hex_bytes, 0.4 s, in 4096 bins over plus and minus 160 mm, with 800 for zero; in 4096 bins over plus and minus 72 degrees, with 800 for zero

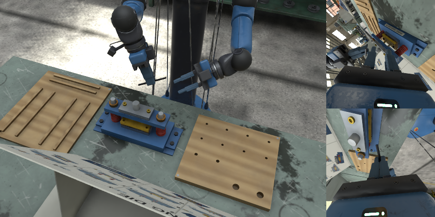R -37 677 716, 33 92 -20, 4 20 98, 5. L 63 711 724, -91 39 -17, 40 66 -63, 29. Base. Camera 842, 1 75 66, 100 -1 0

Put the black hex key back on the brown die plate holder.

AF772B5EF86084DB22FF270594B73D6938E97DA770800800800
